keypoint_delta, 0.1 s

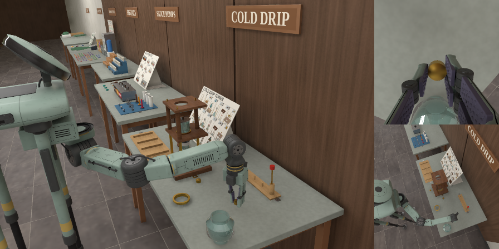R 146 752 1028, 4 100 5, 82 0 -58, 24. Base. Camera 854, -3 38 93, 100 7 0

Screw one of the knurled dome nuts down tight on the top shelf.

R490463538506500495492500508 B500500500
